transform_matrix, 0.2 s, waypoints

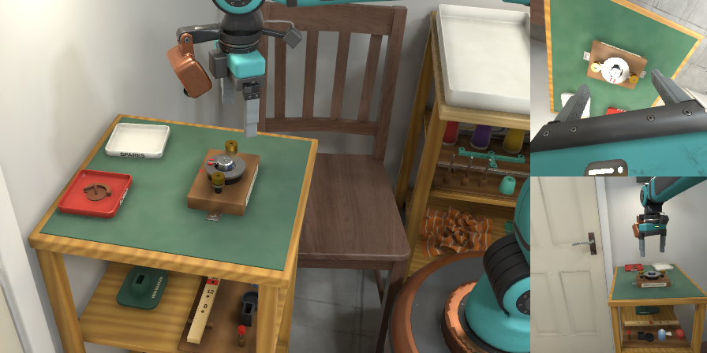R 650 16 1004, 0 0 -100, -40 92 0, 100. Camera 592 865 1523, 1 -79 -61, -100 -4 3
matrix: -0.918 -0.397 -0.003 0.650 -0.397 0.918 -0.001 0.016 0.003 0.001 -1.000 1.004; gripper: 0.100

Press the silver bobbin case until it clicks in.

done
